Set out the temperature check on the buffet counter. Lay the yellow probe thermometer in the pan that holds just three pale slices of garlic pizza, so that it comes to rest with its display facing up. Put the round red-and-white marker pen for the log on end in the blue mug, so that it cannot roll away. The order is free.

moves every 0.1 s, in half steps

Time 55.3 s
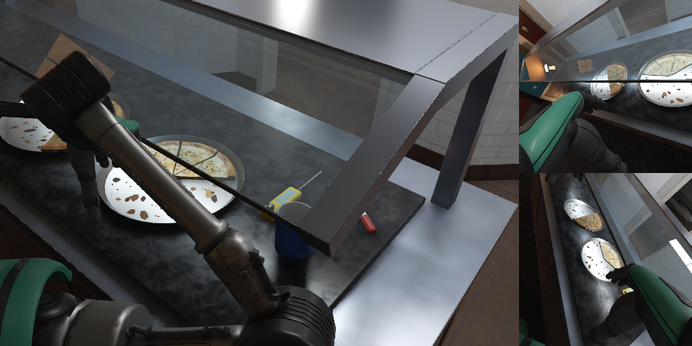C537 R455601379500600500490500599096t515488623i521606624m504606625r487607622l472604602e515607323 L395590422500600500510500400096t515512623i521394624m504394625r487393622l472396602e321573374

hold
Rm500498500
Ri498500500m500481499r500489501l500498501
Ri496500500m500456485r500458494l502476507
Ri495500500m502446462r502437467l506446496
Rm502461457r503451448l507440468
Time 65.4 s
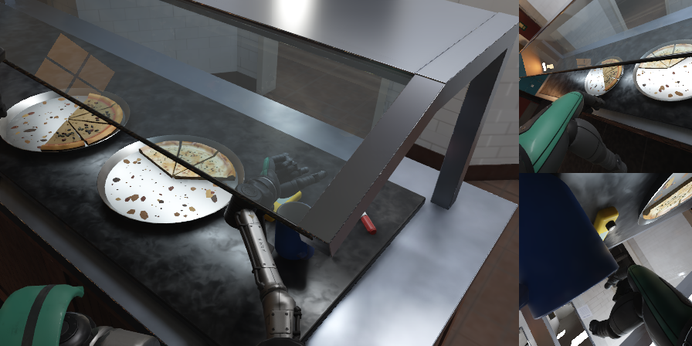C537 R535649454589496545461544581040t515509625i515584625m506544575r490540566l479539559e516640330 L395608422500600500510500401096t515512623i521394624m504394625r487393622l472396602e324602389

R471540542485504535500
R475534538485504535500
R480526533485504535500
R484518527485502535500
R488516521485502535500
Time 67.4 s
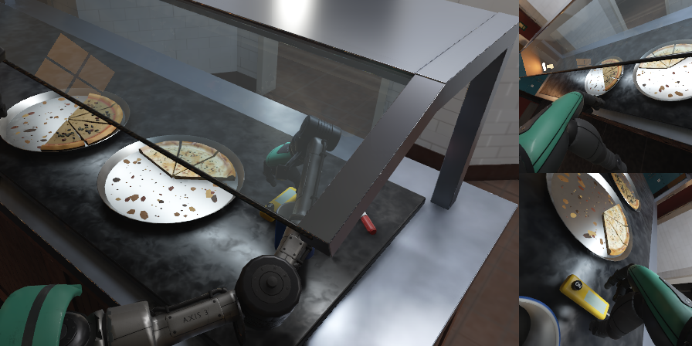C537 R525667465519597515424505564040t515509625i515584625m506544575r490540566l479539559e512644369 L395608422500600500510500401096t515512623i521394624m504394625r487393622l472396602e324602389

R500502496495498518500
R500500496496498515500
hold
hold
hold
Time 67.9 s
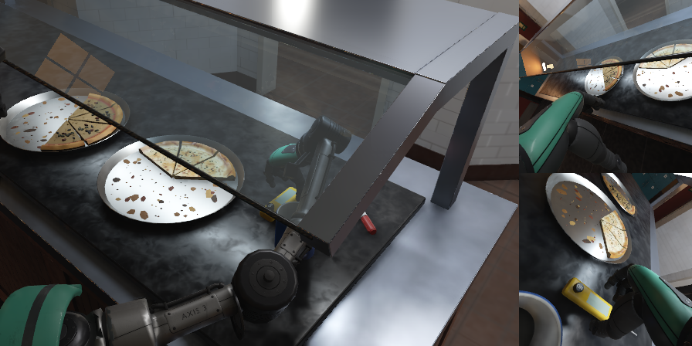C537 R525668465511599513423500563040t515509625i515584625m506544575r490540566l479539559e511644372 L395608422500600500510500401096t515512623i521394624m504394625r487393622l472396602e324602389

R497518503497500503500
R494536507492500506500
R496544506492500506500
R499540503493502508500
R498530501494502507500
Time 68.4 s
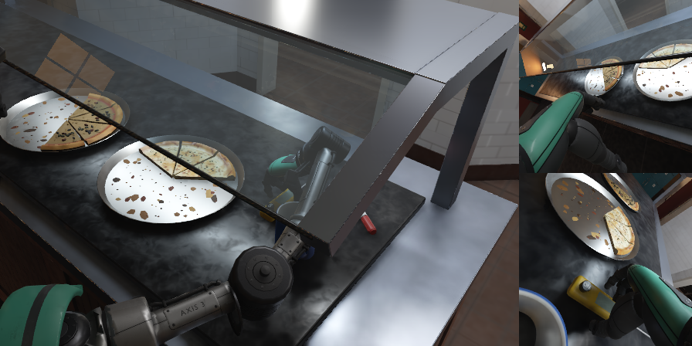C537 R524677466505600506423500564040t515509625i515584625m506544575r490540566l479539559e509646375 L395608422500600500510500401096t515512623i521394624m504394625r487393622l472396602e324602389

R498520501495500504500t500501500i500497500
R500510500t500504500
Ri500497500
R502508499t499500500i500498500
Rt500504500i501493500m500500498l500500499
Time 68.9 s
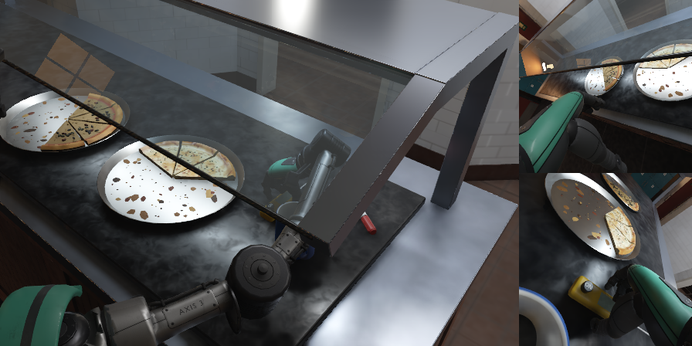C537 R523678466503600506423499564036t515512625i515582625m506544575r490540566l479539559e509646377 L395608422500600500510500401096t515512623i521394624m504394625r487393622l472396602e324602389

Rt500513499i501484499m500500497r500500497l500500498
Rt501522496i502476496m500500497l500500497
Rt502522495i503475495m500500497r500500497
Rt502520495i503479495m500500497r500500497l501501498
Rm500500497r500500497l501501498
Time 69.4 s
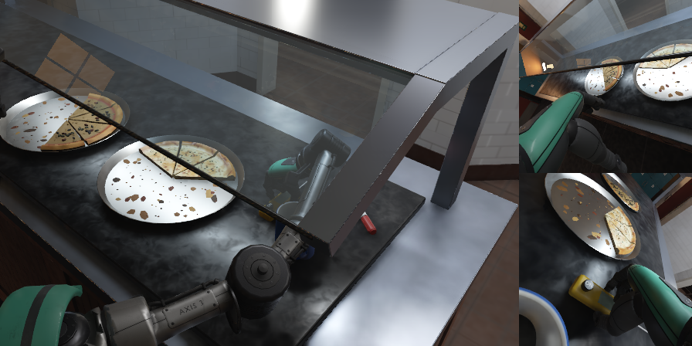C537 R523678466503600506423499564019t516523624i515570625m506544569r490540562l479540556e509646377 L395608422500600500510500401096t515512623i521394624m504394625r487393622l472396602e324602389

Rt501519495m500500497r500500497l501501498
Rm500500497r500500497l500500498
Rm500500497l500500498
R504504498
R499484498m500500497r500501498l500501498
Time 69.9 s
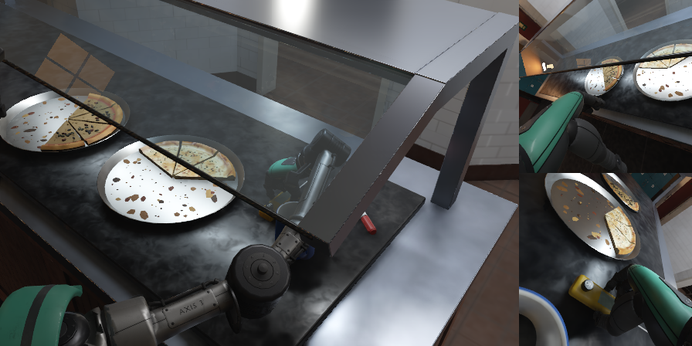C537 R523678466504600505423499564019t516523624i516570625m506544565r490540558l479541553e509646377 L395608422500600500510500401096t515512623i521394624m504394625r487393622l472396602e324602389

R491462500498502496500
R462452508498512496500
R432456515498522496500i502479494m500501499r500502499e512488477
R409462517498528496500
R397468516499530498500
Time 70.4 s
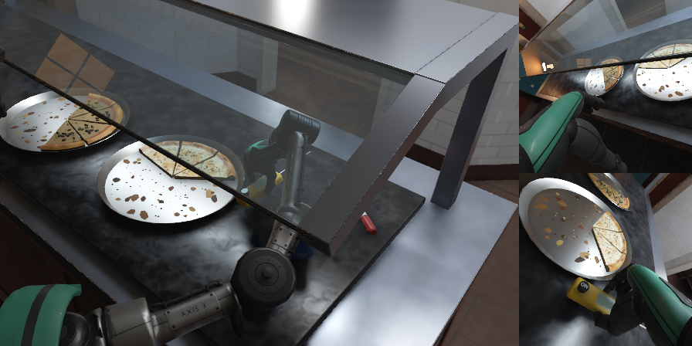C537 R508667469507600503435503576020t515523624i515570625m506545563r490542556l478541551e510644373 L395608422500600500510500401096t515512623i521394624m504394625r487393622l472396602e324602389

R395478515501530497500
R392486514501530497500
R391490512502532499500
R390494510503532501500
R390498509501530502500e488496523
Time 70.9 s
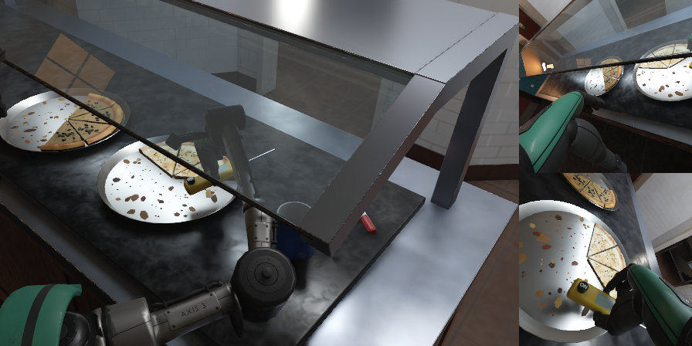C537 R479664471509600501458503591020t515523624i515570625m506545563r490542556l478541551e510644373 L395608422500600500510500401096t515512623i521394624m504394625r487393622l472396602e324602389

R391500508501530502500e485494529
R399500504503528503500
R407506503503526503500
R419510502503522501500
R432514500501518502500
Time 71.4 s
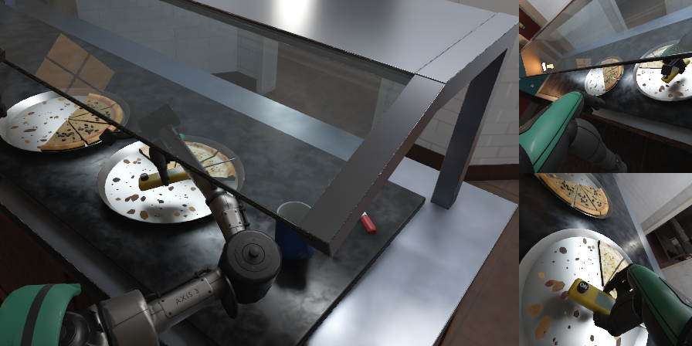C537 R454666472507600501480500598020t515523624i515570625m506545563r490542556l478541551e505644382 L395608422500600500510500401096t515512623i521394624m504394625r487393622l472396602e324602389

R447514500501516502500
R462512500500512500500
R478506499
R493502499500502500500
hold
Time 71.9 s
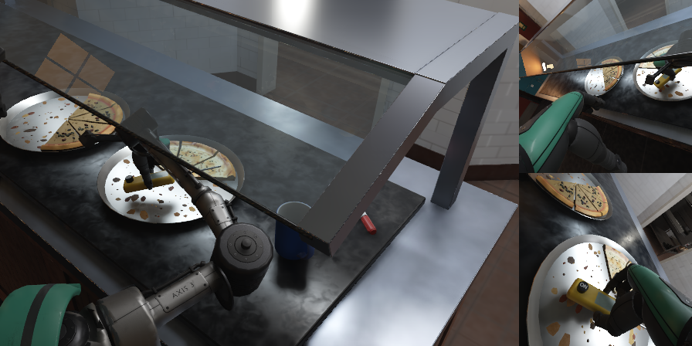C537 R447668472507600500488500599020t515523624i515570625m506545563r490542556l478541551e502645387 L395608422500600500510500401096t515512623i521394624m504394625r487393622l472396602e324601389

hold
R498504501502504504500
R497510503501510508500
R498514505500516509500e502498499
R496516506501516511500
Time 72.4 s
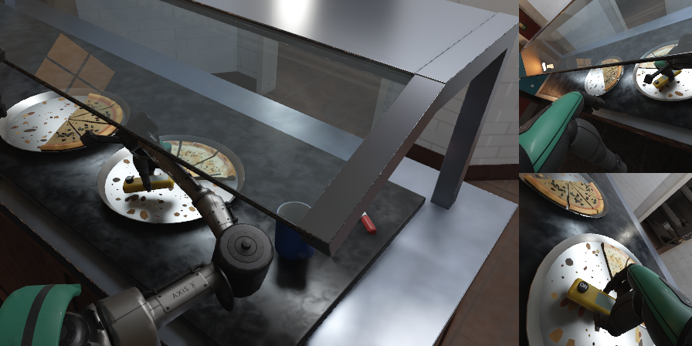C537 R446671473501600500496500600020t515523624i515570625m506545563r490542556l478541551e502645386 L395608422500600500510500401096t515512623i521394624m504394625r487393622l472396602e324602389

R496516506501516511500
R496514506501516511500
R495514504501518513500
R495514504501516513500
R497514503501514508500
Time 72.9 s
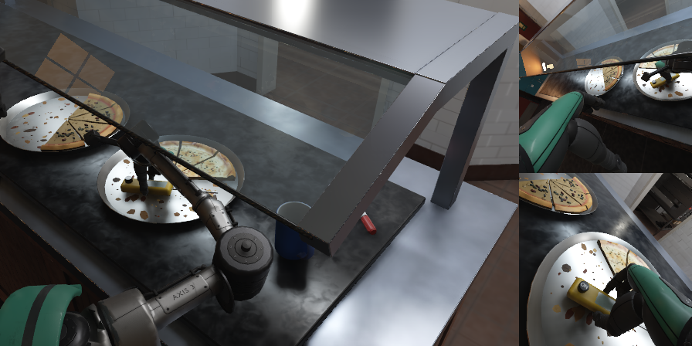C537 R444675475490600501511500599020t515523624i515570625m506545563r490542556l478541551e502646386 L395608422500600500510500400096t515512623i521394624m504394625r487393622l472396602e324602389

R499512503501512506500
R499510503501510506500
R499512503500506504500
R498512501499504503500
R498512501
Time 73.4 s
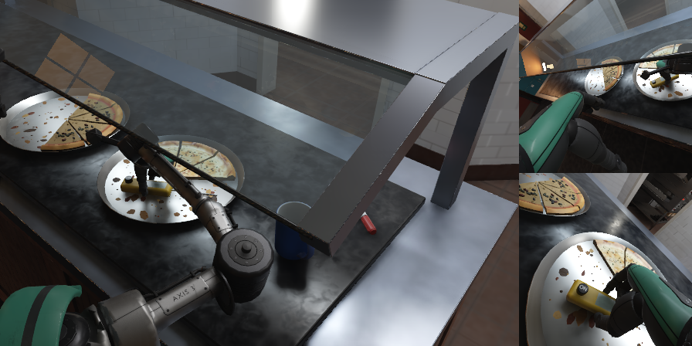C537 R444676475486599503518499598020t513522624i515569625m506545563r490542556l478541551e503647386 L395608422500600500510500400096t515512623i521394624m504394625r487393622l472396602e324602389

R498512501497500499500
hold
Rt503516497i502486496
R500506500500500500500t501505499i501495499
R500500500t500499500i500501500
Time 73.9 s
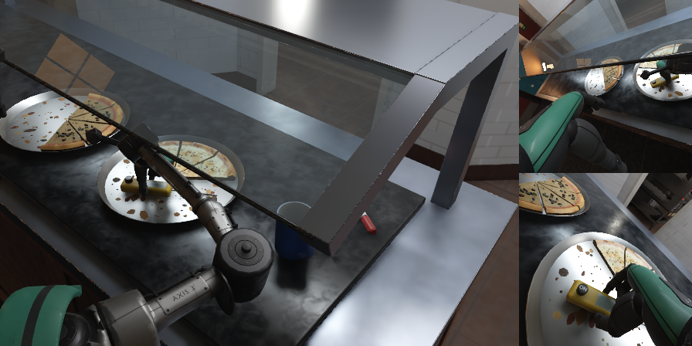C537 R444676475486599504518499598022t513521624i515569625m506545563r490542556l478541551e503647386 L395608422500600500510500401096t515512623i521394624m504394625r487393622l472396602e324602389

R500500500500500500500t500499500i500501500
Rt500499500i500502500
Rt500498500i500502500
Rt501495500i500506500m500500502r500499501l500499501
Rt501491500i500511500m500499506r500497503l500499504
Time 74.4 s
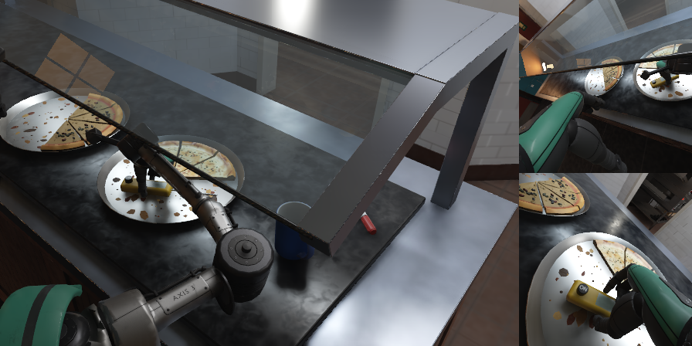C537 R444676475486599503518499598029t514516624i515575625m506545564r491541557l478541552e503647386 L395608422500600500510500401096t515512623i521394624m504394625r487393622l472396602e324602389

Ri500509501m500498507r500499506l500499503
Rt501496501i500506501m500499507r500499505l501499506
Rm500500505
R502496499500502500500t501506501i500497500m500501504r499500504l500499504
R505486502499508503500t501506500i500496500
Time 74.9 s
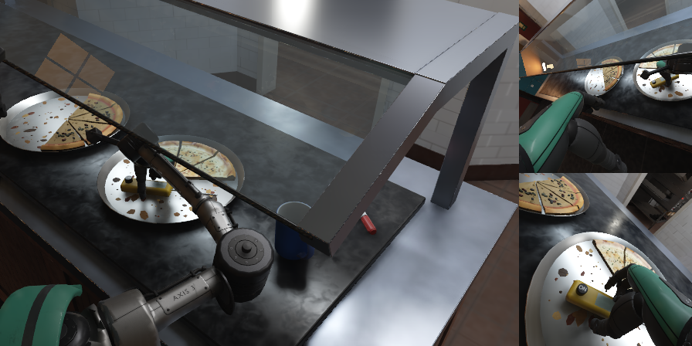C537 R444675475486599503519499598034t515513625i515581626m506544573r490540564l479539559e503647386 L395608422500600500510500401096t515512623i521394624m504394625r487393622l472396602e324602389

R511474506497516503500i500496500l500500501
R520462506494524505500t500503500i500495500r500500501
R533456505492530506500t500503500i500495500
R561466499493528503500t500501500i500497500
R589480492493522499500t500509499i501491499m500500499r500501499l500500499
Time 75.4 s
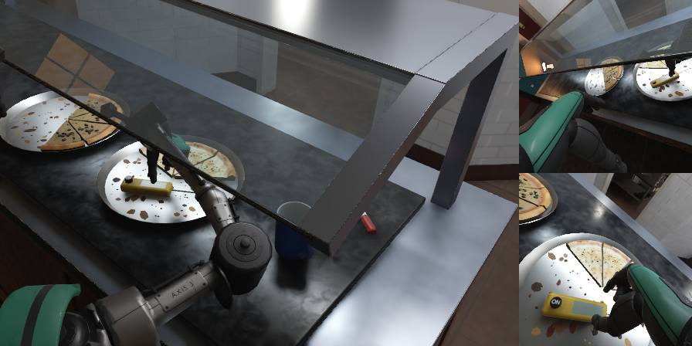C537 R455666476483598501540506591027t515518625i515575626m506544574r490540566l478539560e502645387 L395608422500600500510500401096t515512623i521394624m504394625r487393622l472396602e324602389

R604490488494518496500t500501500i500497500m500499500r500501500l501500500e525490464
R608494486494516496500t499500500i500501500m500500501r500500501
R608498486495516494500t500498500m500500501
R607500484495516494500t500499500
R608500482495518494500
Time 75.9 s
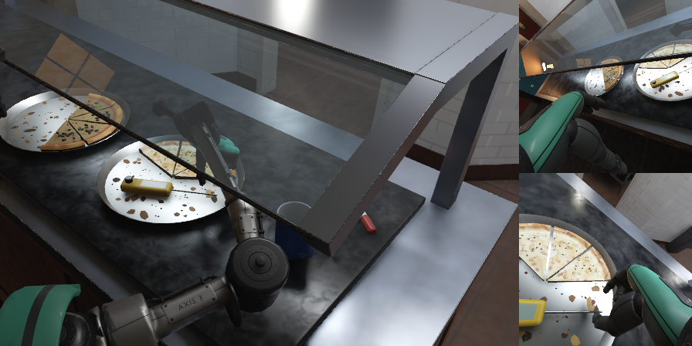C537 R484666473487599498554509584024t515520624i515574626m506544574r490540566l479539560e508644378 L395608422500600500510500401096t515512623i521394624m504394625r487393622l472396602e324602389

R608500482495518494500
R608498482495518494500
R605498481495520494500
R606500478494522492500
R606502476494522492500
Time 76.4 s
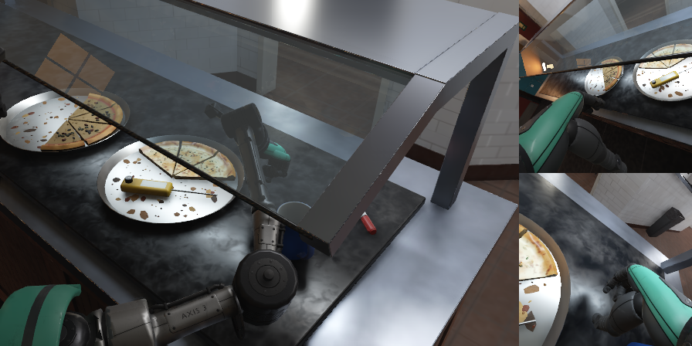C537 R513666468492600495569509572025t515520624i515574626m506544574r490540566l479539560e511644372 L395608422500600500510500401096t515512623i521394624m504394625r487393622l472396602e324602389

R605502474494522492500e506492489
R605502474494522492500
R605500474496524491500
R603502471496524491500
R602502469496524491500
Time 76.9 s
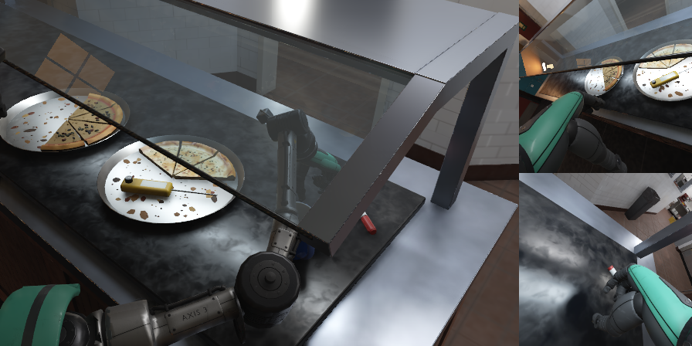C537 R542667461497600492583507555025t515520624i515574626m506544574r490540566l479539560e512643370 L395608422500600500510500401096t515512623i521394624m504394625r487393622l472396602e324602389

R602502469496526491500
R595502468496524491500
R585502470496522491500
R573502471496520491500
R561500474499518492500
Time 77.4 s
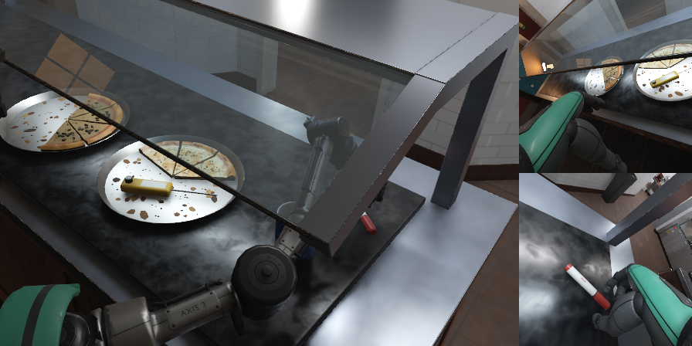C537 R566668453501599488593503536025t515520624i515574626m506544574r490540566l479539560e511642373 L395608422500600500510500401096t515512623i521394624m504394625r487393622l472396602e324602389

R550500479499514492500
R538500483499510494500
R520500491
R505500498499502498500
hold
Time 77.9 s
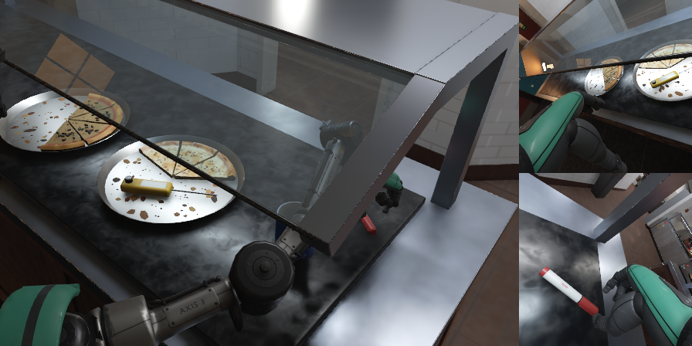C537 R573668450504599487595500530025t515520624i515574626m506544574r490540566l479539560e510642375 L395608422500600500510500401096t515512623i521394624m504394625r487393622l472396602e324602389

hold
hold
hold
R498518501500504500500
R496538502499506498500
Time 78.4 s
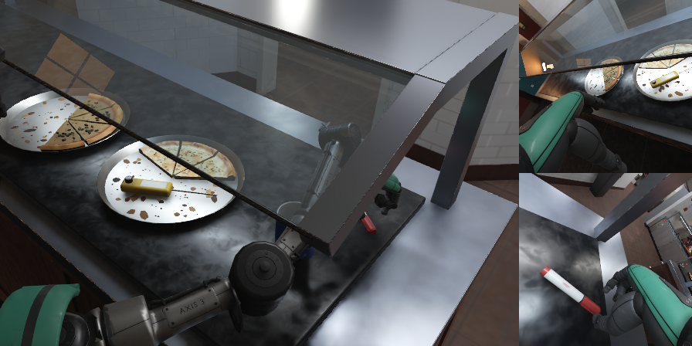C537 R572671450504599486596500528025t515520624i515574626m506544574r490540566l479539560e510642375 L395608422500600500510500401096t515512623i521394624m504394625r487393622l472396602e324602389

R498546501497506499500
R500542500497506499500
R498532501e501502497
R498520501500502500500t500503500i500497500
R499512498500502500500t501505499i501496499
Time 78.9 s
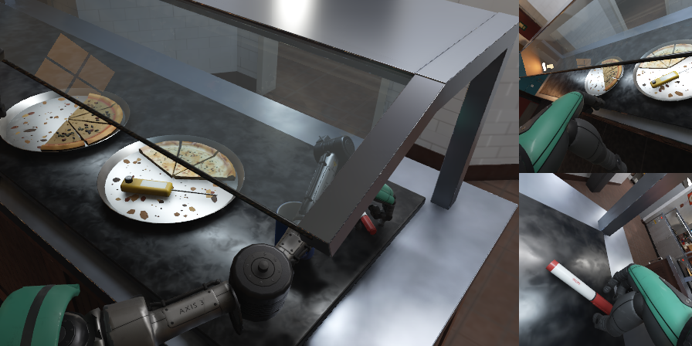C537 R572678450504599486597499524024t514521624i515575626m506544574r490540566l479539560e510644374 L395608422501600500510500401096t515512623i521394624m504394625r487393622l472396602e324602389

R502514499t501511498i501489498m500500497r500500498l500500498
Rt502516497i502483497r500500497l500500497
Rt502517497i501486497m500500497r500500497
R504512498t502514497i501489497m500500497r500500497l501500497
Rt502511498i501490498m500500497r500500497
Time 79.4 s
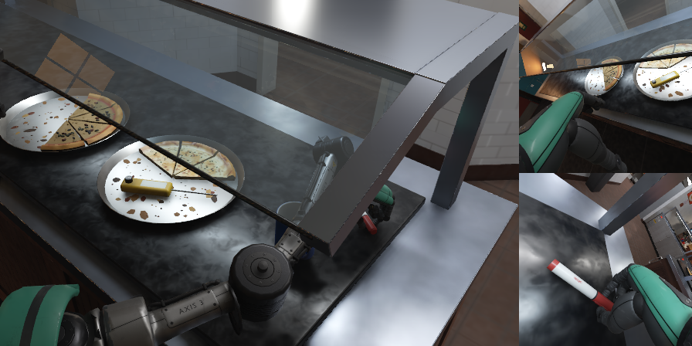C537 R572679450504599486597499524007t514532622i516562623m507544570r490540562l479539556e510644374 L395608422501600500510500401096t515512623i521394624m504394625r487393622l472396602e324602389

Rm500500497r500500497l501501498
Rt503511497i502489497m500500497r500500497l500500498
Rt503513497i502488497m500500497l500500498
R504498500m500500497r500501497l500500498
R503474501
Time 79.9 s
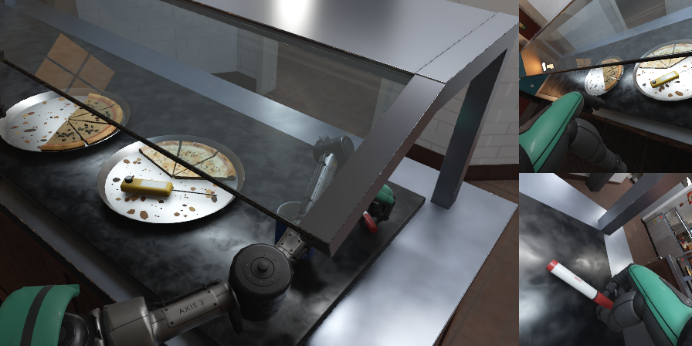C537 R572678450504599485597500524004t515534623i516561624m507544565r490540558l479540553e510644375 L395608422500600500510500400096t515512623i521394624m504394625r487393622l472396602e324602389

R498454501496496495500t501510498m500501498l500501499
R488448497488490488500t500504499i500494498m500501498r500501499l500501499
R480450496483484481500t500502500i500496499l500501499
R479450492479482479500t500503499r499502499l500501499
R479452492478480477500
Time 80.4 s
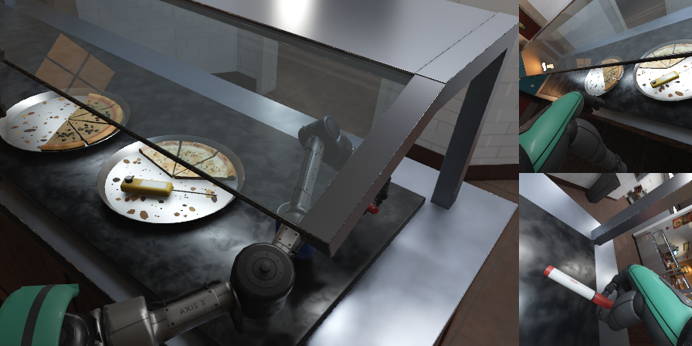C537 R569664449521594474593489536006t514532624i516561624m507545563r490542556l478541551e510642373 L395608422500600500510500401096t515512623i521394624m504394625r487393622l472396602e324602389

R476452491478480477500t501506498i501494498
R474452490480480476500t501508498i501492498
R475452487480482476500t501509497i501491497
R473454488478482475500t501511497i502489497
R471456489478482475500t501512496i502488496
